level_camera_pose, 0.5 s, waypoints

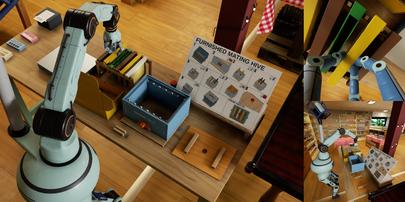R -200 1131 1253, 0 100 0, -85 1 52, 13, tips 0 -26 147, 2 6 145, -10 5 143. Base. Camera 1284, 0 78 63, 100 0 0
R450783563500600500415501552013t500500500i500500500m500500500 B500500500

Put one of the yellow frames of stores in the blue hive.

R450776563500600500415501552000t500522490i494481491m507488494
